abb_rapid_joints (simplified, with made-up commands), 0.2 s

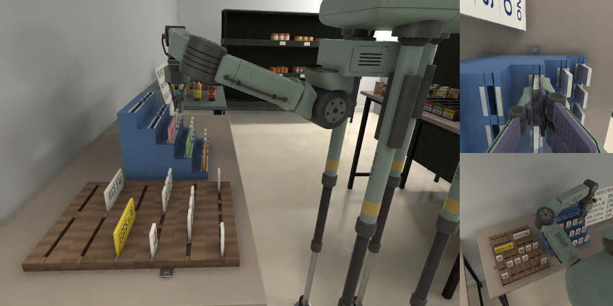R joints -16 109 83 93 70 95 11, 662 -281 138, 0 0 -100, -100 0 0, 5. Torso joints 598. Base. Camera 540 790 400, -6 -92 -38, -100 6 3
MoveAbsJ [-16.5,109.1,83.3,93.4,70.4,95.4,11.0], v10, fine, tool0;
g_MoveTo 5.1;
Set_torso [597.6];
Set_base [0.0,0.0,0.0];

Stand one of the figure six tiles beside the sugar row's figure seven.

MoveAbsJ [-16.6,108.8,83.5,93.7,70.7,95.0,10.9], v30, fine, tool0;
g_MoveTo 0.0;
